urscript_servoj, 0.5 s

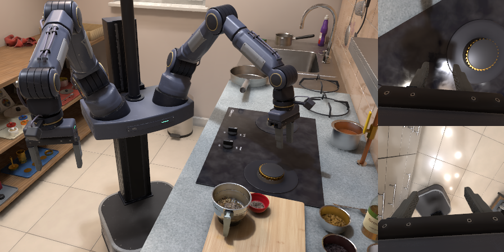R joints -3 35 -31 67 -1 74 -1, 534 -399 161, 0 0 -100, -35 -93 0, 90. L joints -11 49 -32 67 4 53 1, 635 298 81, 20 5 -98, 22 -98 0, 46. Torso joints 563. Base. Camera 1273 -422 652, -76 42 -49, 48 88 1
servoj([-0.0530, 0.6029, -0.5404, 1.1737, -0.0257, 1.2971, -0.0177]) # right
rq_move(47) # right
servoj([-0.1983, 0.8531, -0.5565, 1.1640, 0.0665, 0.9323, 0.0162]) # left
rq_move(148) # left
set_torso([0.563])
set_base([0.000, 0.000, 0.0000])

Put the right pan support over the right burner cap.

servoj([-0.0532, 0.6981, -0.5967, 1.3093, 0.0698, 0.8808, -0.0513]) # left
rq_move(191) # left
set_base([0.000, 0.000, -0.0004])
